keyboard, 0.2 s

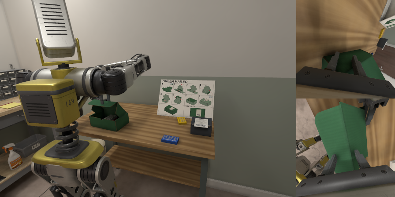R -303 323 1013, 2 100 2, 43 -3 90, 56. L -334 468 1166, 64 70 -31, 63 -71 -30, 40. Base. Camera 519, -1 30 95, 100 5 0

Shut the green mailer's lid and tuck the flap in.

L> a1 s1
